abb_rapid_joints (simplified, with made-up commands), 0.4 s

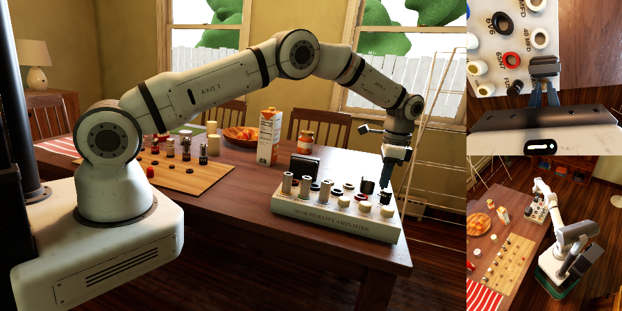R joints 25 61 52 1 67 41, 721 -297 91, 1 2 -100, 91 41 2, 11. Torso joints 437. Base. Camera -117 -536 400, 65 69 -32, 74 -67 6
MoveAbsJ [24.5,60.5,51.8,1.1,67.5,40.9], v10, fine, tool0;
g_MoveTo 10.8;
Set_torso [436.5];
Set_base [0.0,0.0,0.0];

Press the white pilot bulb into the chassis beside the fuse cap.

MoveAbsJ [24.7,61.1,51.1,1.1,67.6,40.8], v10, fine, tool0;
g_MoveTo 0.1;
Set_base [0.1,0.0,0.0];
